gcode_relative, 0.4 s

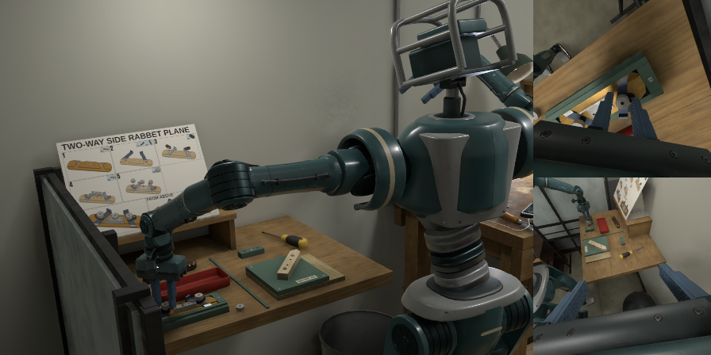R 466 -248 456, 14 80 -58, 99 -7 14, 110. L 293 637 51, 0 0 -100, 67 75 -1, 27. Base. Camera -957 913 714, 88 -40 -27, -42 -90 -5

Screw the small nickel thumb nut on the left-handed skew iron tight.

T2 G91 G1 X0.0 Y0.0 Z0.0 A0.2 B0.3 C40.0 S0.3
